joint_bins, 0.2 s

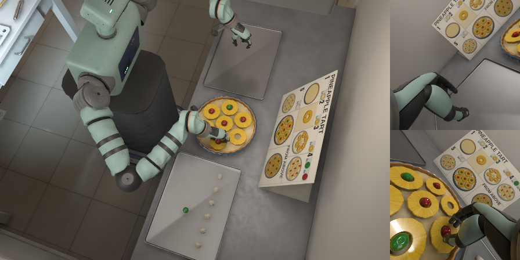R joints 60 59 -53 119 67 -89 88, 521 -159 53, 0 0 -100, 99 17 0, 24, tips 13 21 105, 21 57 106, 6 59 106. L joints 95 85 -86 128 78 -72 96, 504 242 135, -1 0 -100, -100 0 1, 24, tips 13 -14 105, 13 -65 106, 5 -37 62. Torso joints 179. Base. Camera 694 -605 1293, -20 34 -92, 94 32 -9

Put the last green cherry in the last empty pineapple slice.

129 144 132 135 138 135 122 109 128 127 128 128 129 128 128 128 128 128 128 128 128 127 128 128 75 128 128 128 128 128 128 128 128 128 129 128 128 128
